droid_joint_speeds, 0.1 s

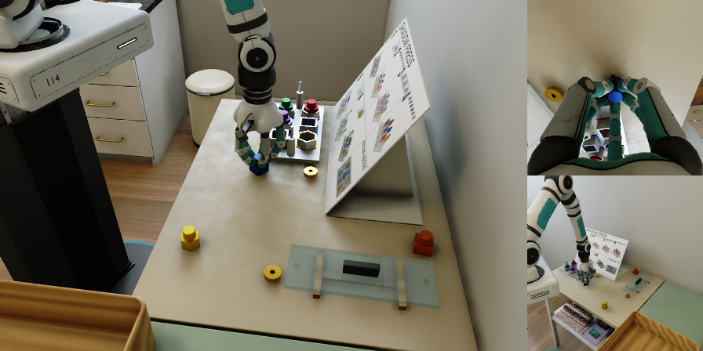R joints -31 42 122 0 17 -106, 417 216 820, 0 0 -100, -73 68 0, 21, tips 0 -18 147, 18 -6 148, 11 15 147, -11 15 147, -17 -5 147. Torso joints 745. Base. Camera 834 -488 1418, -39 68 -62, 87 49 -1

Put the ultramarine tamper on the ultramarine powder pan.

[0.00, 0.00, 0.00, 0.00, 0.00, 0.00, 0.98, 0.000, 0.045, -0.021, -0.064, 0.023, -0.041, -0.033, -0.052, -0.032, 0.042, -0.052, -0.041, 0.062, 0.012, -0.041, 0.000, 0.000, 0.000, 0.00]
